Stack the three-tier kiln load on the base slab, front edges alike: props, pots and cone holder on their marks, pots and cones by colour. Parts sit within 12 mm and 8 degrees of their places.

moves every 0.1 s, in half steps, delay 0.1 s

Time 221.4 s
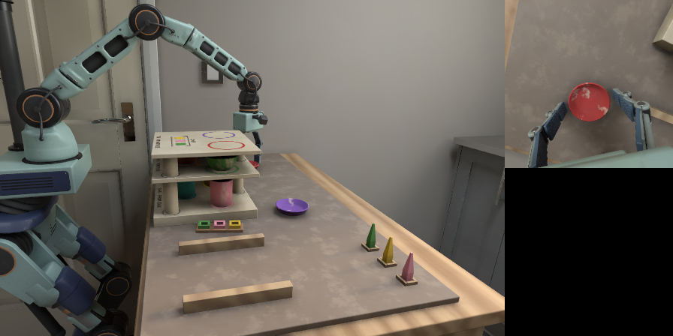C517 R497585530499600500438499422102e426474498

hold
hold
R500500500500500500497
hold
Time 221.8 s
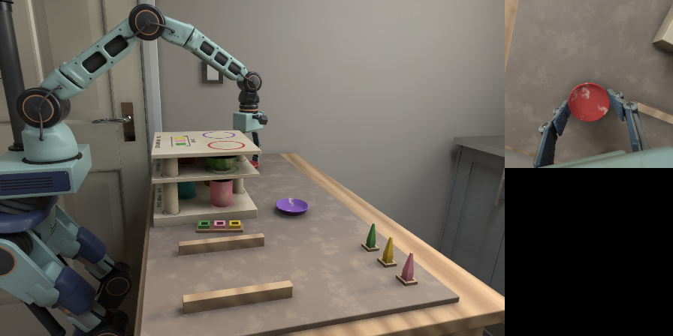C517 R497585530499600500438499422080e426474498

R500500500500500500496
R500500500500500500509
hold
hold
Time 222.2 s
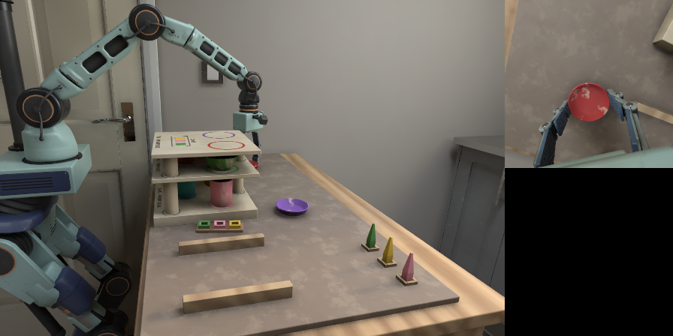C517 R497585530499600500438499422080e426474498

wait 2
R500474500
R499446497
R499416493
R498400486
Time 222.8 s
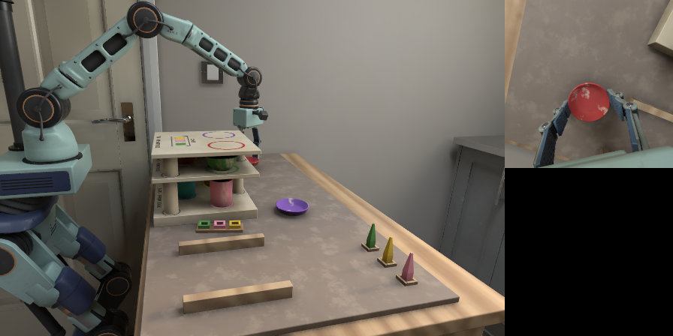C517 R497579530499600500438499422080e424472497

R497390472
R494396460499500502500
R495404445
R492412432
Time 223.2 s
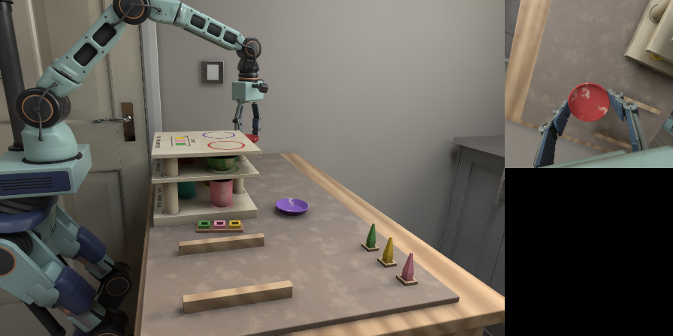C517 R496557524499600500438499422080e417464493

R490426418
R488438408
R485450400
R485462394
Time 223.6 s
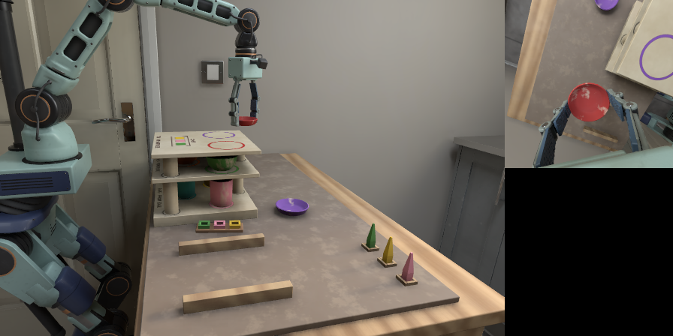C517 R494540507499600500438499422080e410457486

R486476392
R487482390
R484488391
R483490389
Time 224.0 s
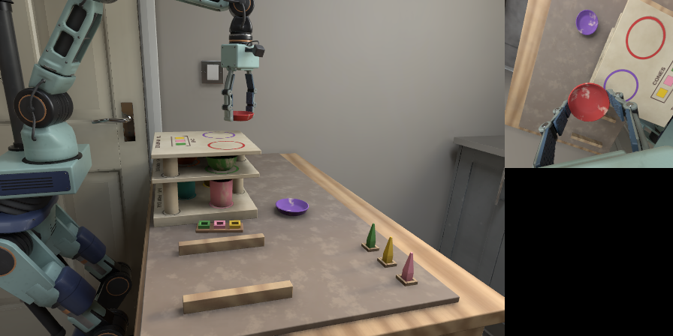C517 R491534484499600500438499422080e404453478

R485496389e489496462
R485500389
R485508389
R486516397
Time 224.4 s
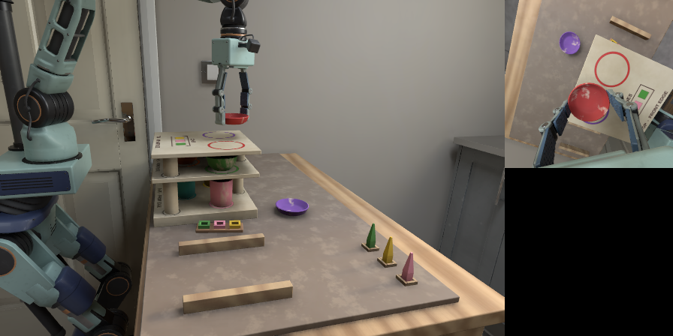C517 R488533460499600500438499422080e401452470

R492528423
R493536453
R496524480
R498506495
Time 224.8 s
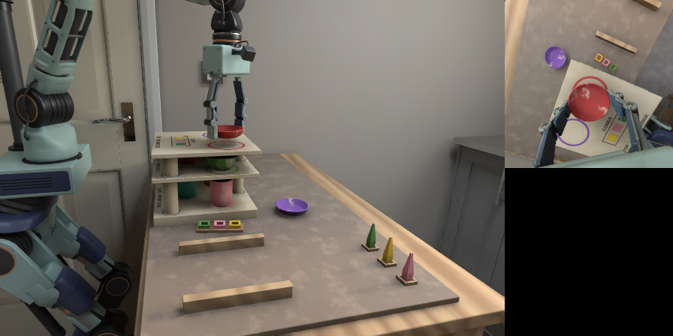C517 R485538442498600500438499422080e402453465

R500498500
hold
hold
R502508501
R503518499
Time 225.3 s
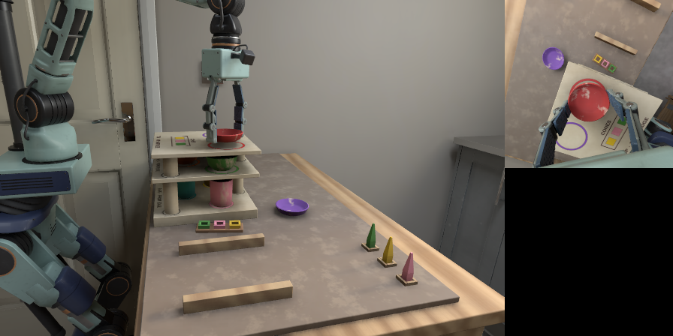C517 R485539442499600500438499422080e402453465

R503516499
R500510500500500500514
hold
hold
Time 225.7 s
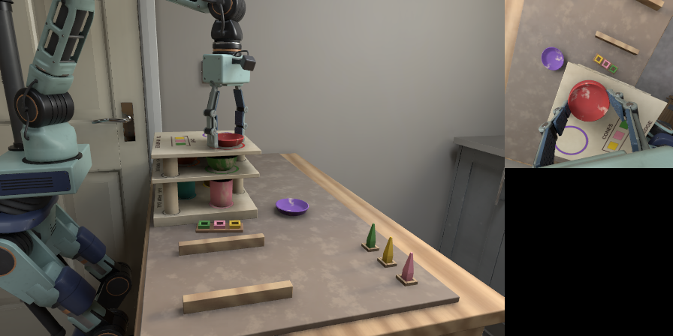C517 R486542442499600500438499422081e403454464

hold
hold
hold
R500478500
R504458502
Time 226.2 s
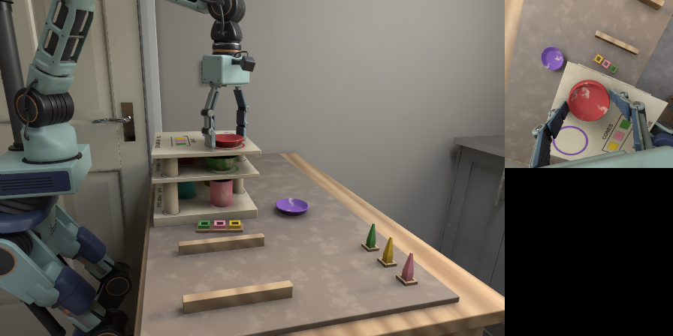C517 R485542442499600500438499422094e403454464

R523448507499500497500
R547456513497500496503
R574474521495500496500
R591492527494500493504
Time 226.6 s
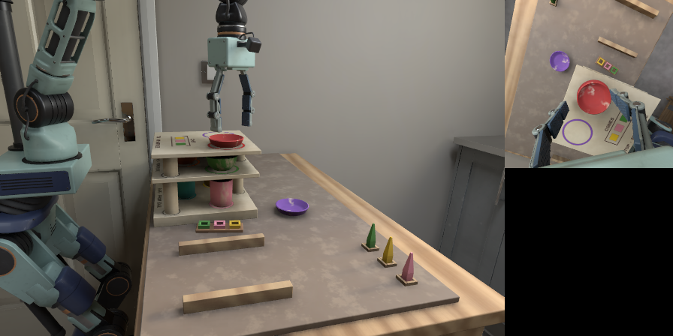C517 R491533443500600499438499422096e405455465

R600508527493500492500
R595522522493500492500
R587542516495500491500
R579560510495500491500
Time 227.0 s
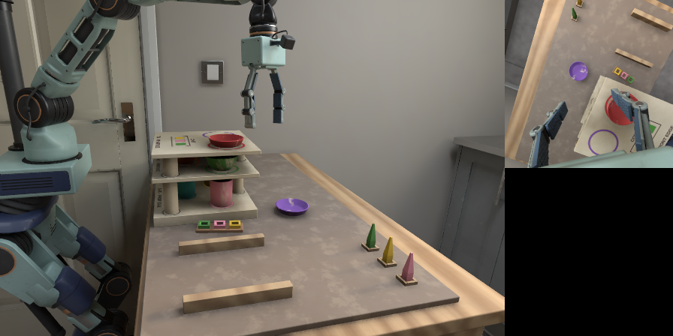C517 R511533448505600494438498422099e420466467

R562580500
R544592492498500495503
R525598483
R513598482
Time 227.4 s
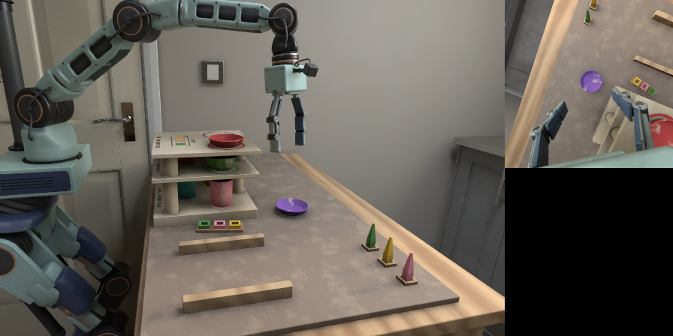C517 R525552448509599492437499422102e432480467

R507598479
R504594478
R502578481
R501554489e506514487
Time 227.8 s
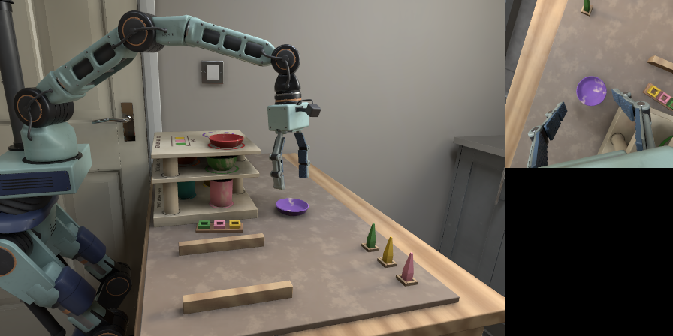C517 R526571445509599492437499422102e434484465

R500526496e502506490
R499508497
hold
hold
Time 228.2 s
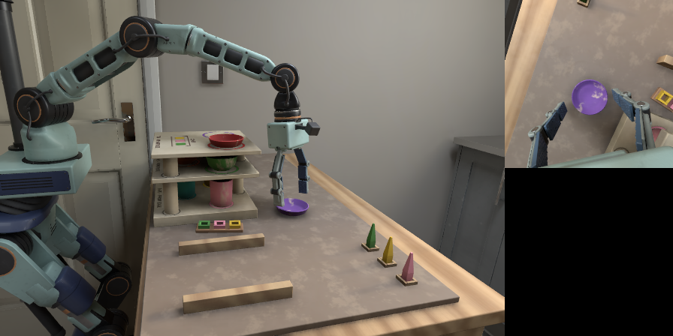C517 R526578443509599492437499422103e435486463

hold
R501516498
R502532496
R504532497
R504520497
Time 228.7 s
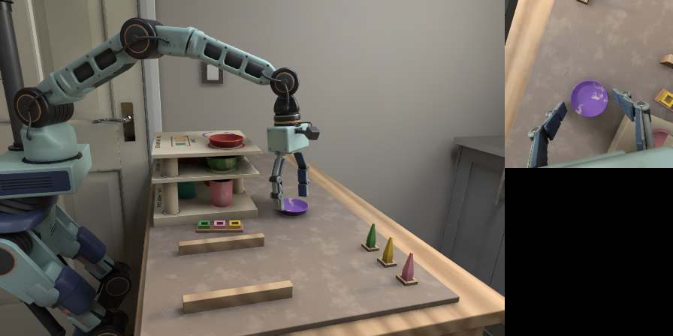C517 R526582443509599492438499422102e436488463

R501510498
hold
R500500500
R500500500498500499477
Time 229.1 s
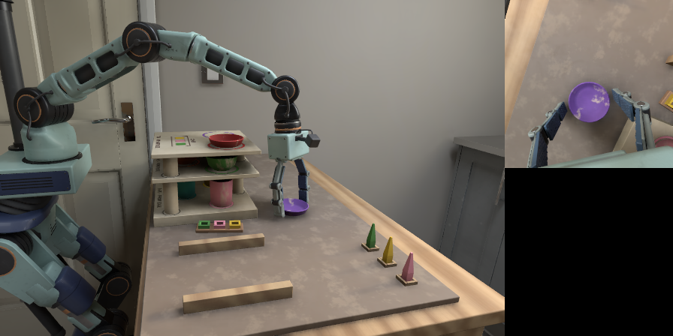C517 R526585442509599492438499422103e437489462

hold
hold
R500500500
hold
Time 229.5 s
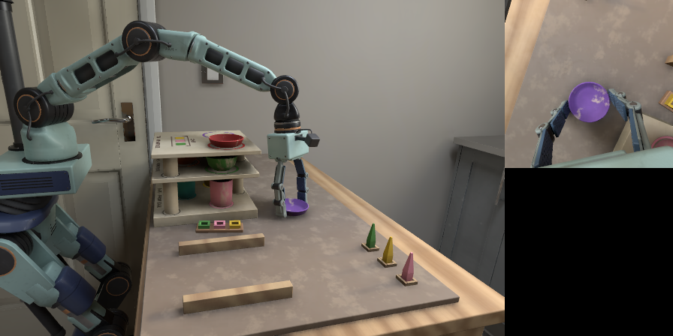C517 R526585442510599491438499422083e437489463

hold
R500500500500500500496
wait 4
R500478500
R500452500
R500422500
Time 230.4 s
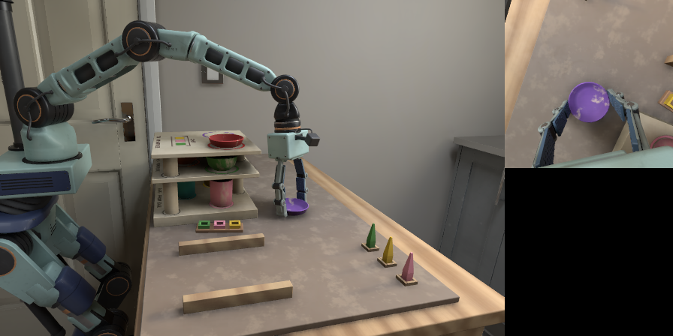C517 R527583442510599491437499422082e436488463

R502404501
R499396502
R496394505
R485398508
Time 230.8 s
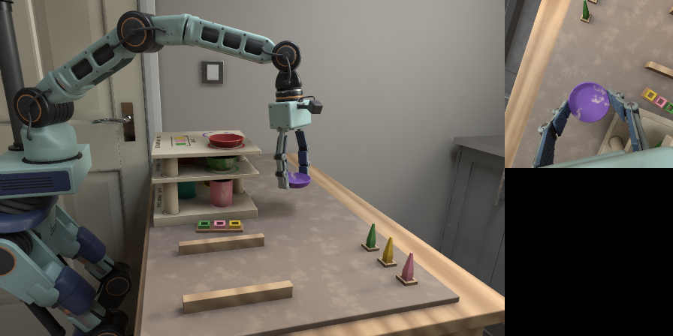C517 R527564442510599491438499422082e433483464

R474402514
R457410526
R441422537
R427444543
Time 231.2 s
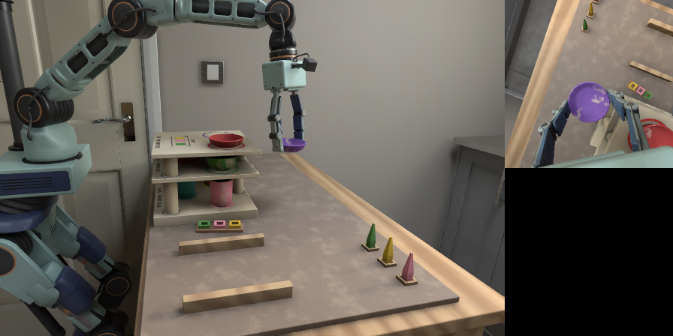C517 R521542446510599491437499422082e427473466

R416464547
R410480551
R408492554
R409500553
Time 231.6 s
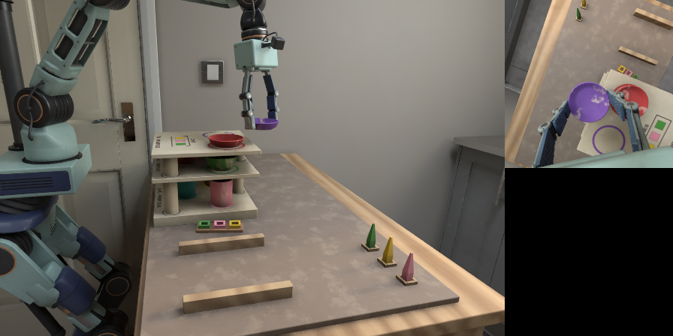C517 R504533456511599490438499422082e409456472

R410504551
R415508549
R427514543
R452524528
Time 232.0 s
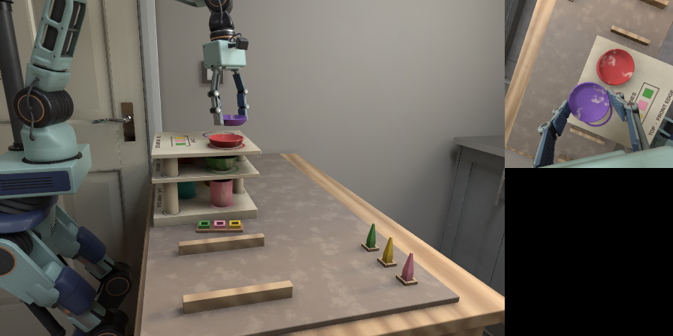C517 R485534467511599490438499422082e391447477

R479528512
R496520503
hold
R500500500
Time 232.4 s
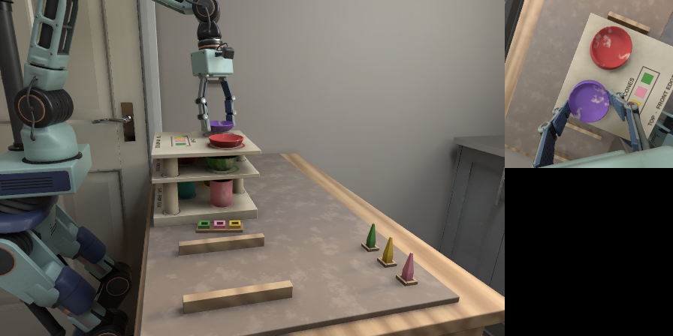C517 R478539471510599491438499422082e386445478

hold
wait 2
R501508498
R501516498
R501518498
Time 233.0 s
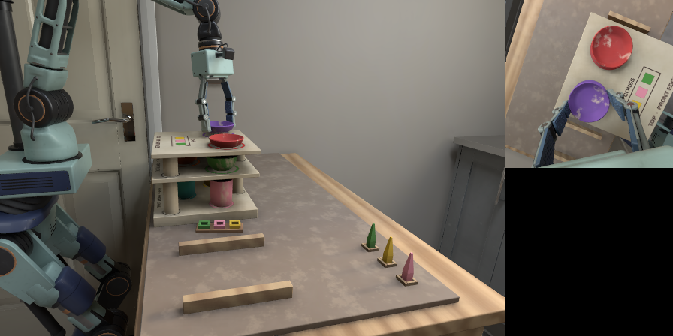C517 R478539471510599491438499422082e386445478

R500512500500500500513
hold
hold
hold
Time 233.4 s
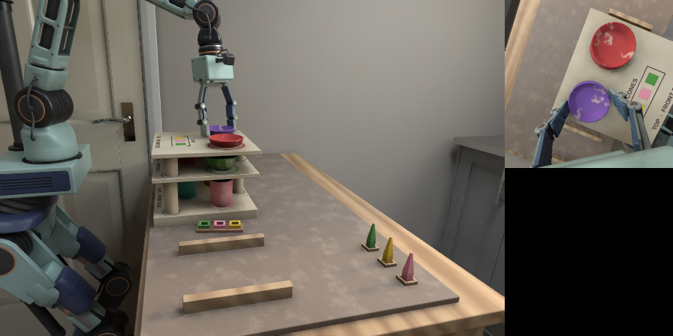C517 R478542471510599491438499422094e387445478

hold
hold
R498476499
R497454492502504501504
R499450464505514504500
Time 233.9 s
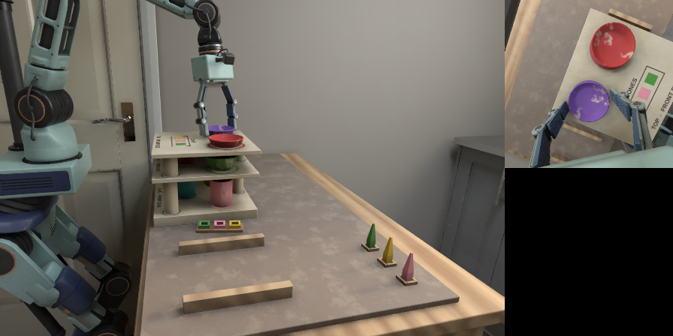C517 R478541471509599491438499422095e387445478

R503462431508526511505
R508480411512532512500
R510492403513534510504e548522458
R511500401513534510500
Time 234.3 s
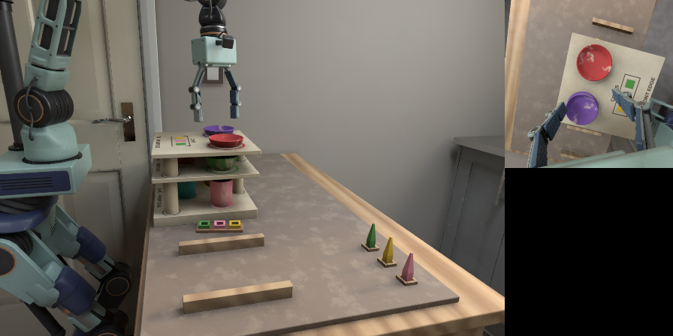C517 R479532458503600495426499433103e390447474

R511504401513534510504
R512510402514534509500
R512516404515534507504
R512530404515536505500
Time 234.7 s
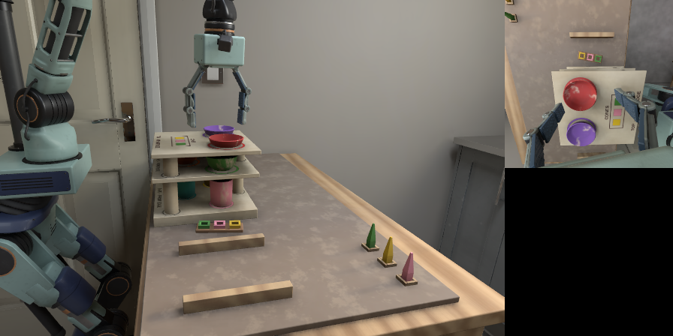C517 R481533437495600506411498455111e402453464

R512546413514534504504
R511566424514532504500
R509584438512528503500
R508598460509522500500
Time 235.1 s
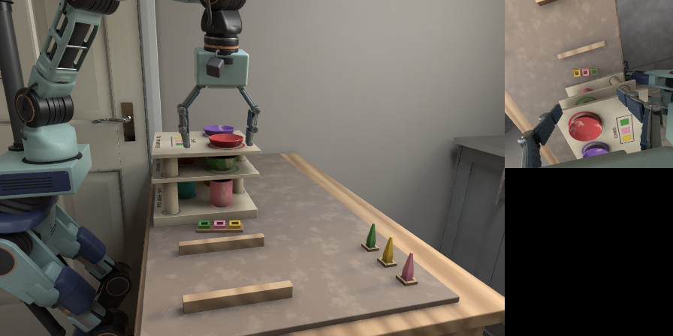C517 R483542418494598519402498479119e412465450

R505606480507516499500
R501608498504512500500
R500606509502508501503
R500584513
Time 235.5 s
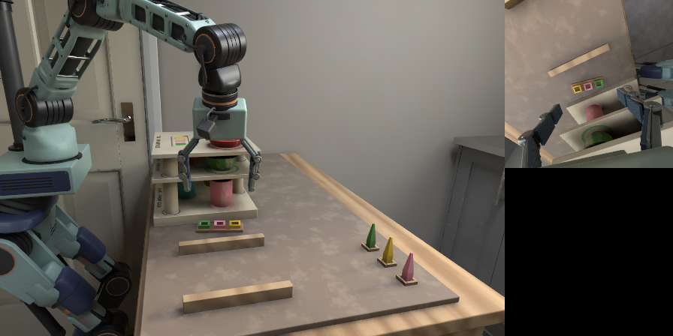C517 R484565413496596526400498492120e417473443

R500560513
R498532508
hold
hold
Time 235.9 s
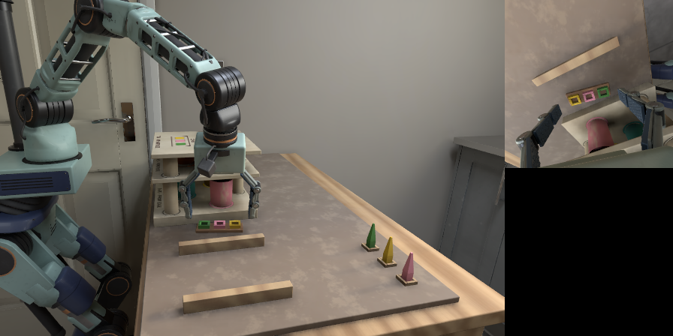C517 R484579415496596526400498493123e420476443

hold
R500500500
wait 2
R498516504
R498532508500502500500
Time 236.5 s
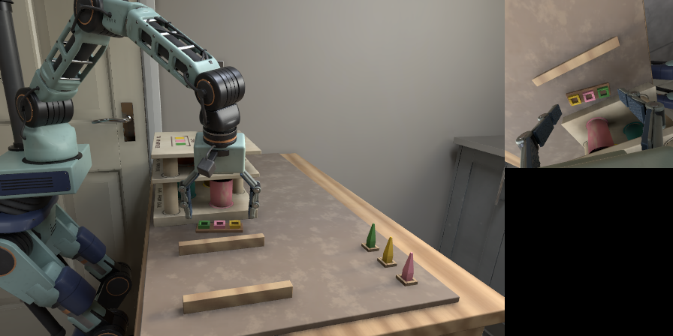C517 R484579415497596526400498493123e420476443

R500532509
R499522506
hold
R499504502
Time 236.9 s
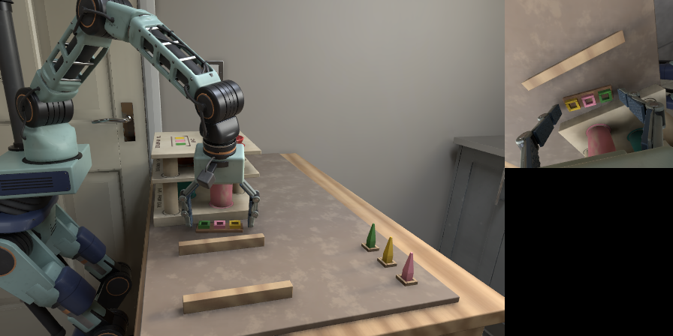C517 R484585417497596526400498494123e421477443

hold
R500500500500500500460
R500500500500500500460
R500500500500500500460
R500500500500500500460
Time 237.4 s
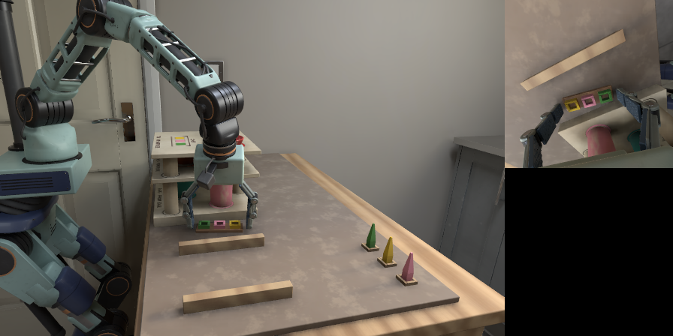C517 R484585417497596526400498494111e421477443

R500500500500500500460
R500500500500500500490
R500500500500500500490
R500500500500500500490
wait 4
R499476497
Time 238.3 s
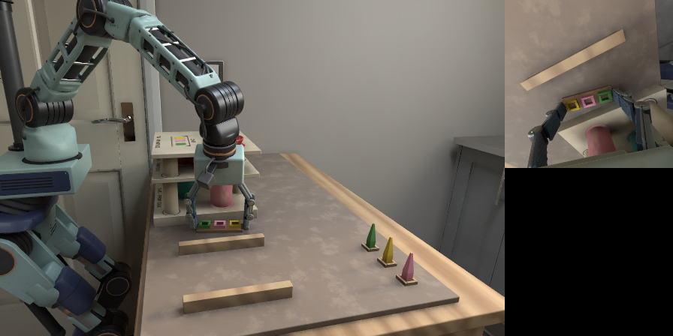C517 R484585417497596526400498494103e421477443

R498450495
R493422492500498500500
R491404491500496500500
R489394490500492500500
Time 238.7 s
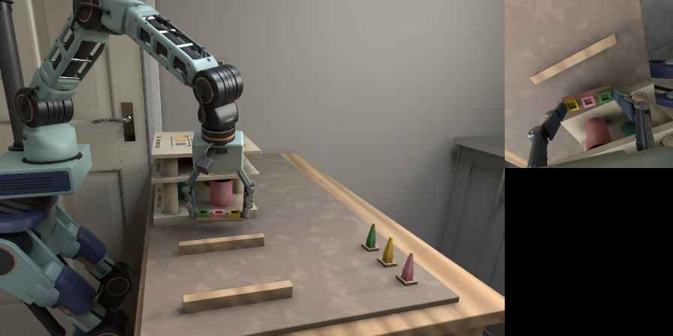C517 R483576416497597526400498494103e419473444

R487392494500490500500
R486392498502486501500
R481394502502480501500
R478404510502472501500
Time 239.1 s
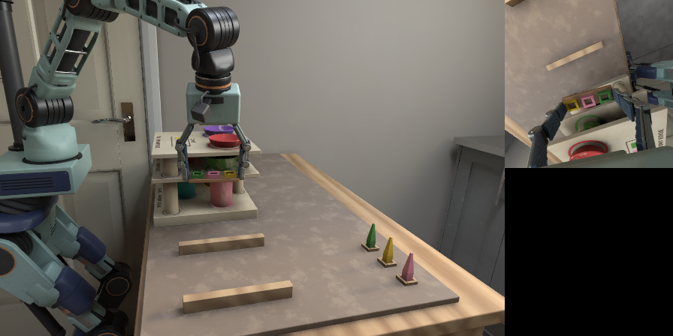C517 R480549414495597526401499484103e412466447

R477412516500466500500
R477430520499464502500
R478450523501462503500
R479466526502462501500
